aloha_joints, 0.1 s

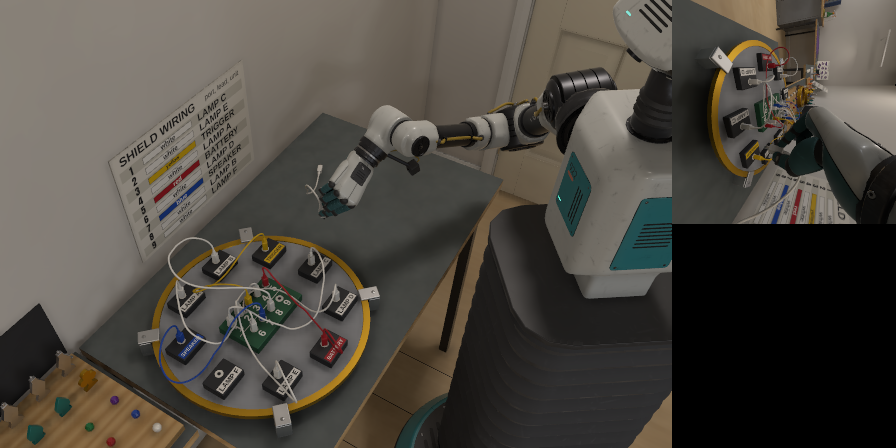R joints -9 45 129 55 -55 -66, 444 -275 185, 67 -14 -73, 21 98 0, 1, tips 17 35 124, 16 56 126, 7 45 62, -10 43 56, -22 41 51. Torso joints 434. Base. Camera 484 681 1142, -5 -69 -72, -100 7 0
[-0.160, 0.778, 2.256, 0.952, -0.957, -1.161, 0.01, 0.017, 0.035, 0.124, 0.016, 0.056, 0.126, 0.007, 0.045, 0.062, -0.010, 0.043, 0.056, -0.022, 0.041, 0.051, 0.434, 0.000, 0.000, 0.000]

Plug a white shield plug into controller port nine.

[-0.151, 0.688, 2.310, 0.817, -0.943, -1.182, 0.00, 0.017, 0.047, 0.120, 0.018, 0.044, 0.122, 0.007, 0.045, 0.063, -0.010, 0.044, 0.055, -0.021, 0.042, 0.052, 0.434, 0.000, 0.000, 0.000]
